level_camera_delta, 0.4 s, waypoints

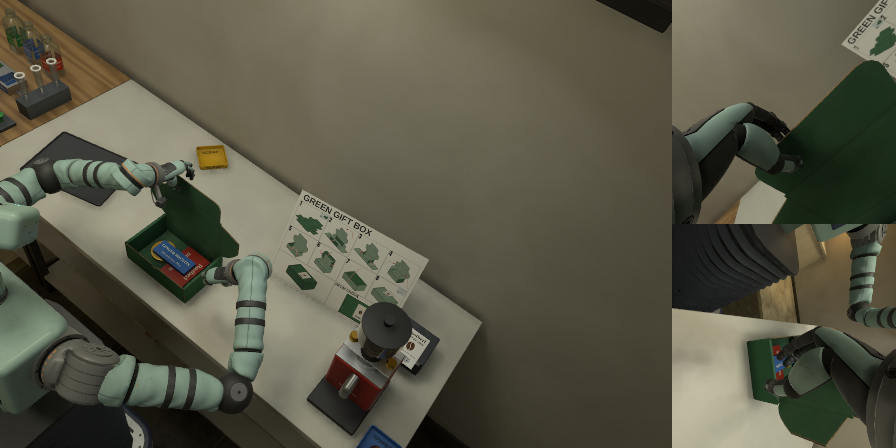R -72 1295 794, 5 93 37, -100 3 8, 30, tips 12 18 104, 18 61 106, 4 61 105. L -201 1168 1027, 22 93 30, -55 38 -75, 31, tips 13 -18 105, 18 -61 105, 3 -61 105. Base. Camera 2316, 15 77 62, 98 -19 0

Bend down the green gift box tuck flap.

R500500500500500500501t500500501i500500500 L500500500500500500487t500493500i500507500m500507500 B500500500
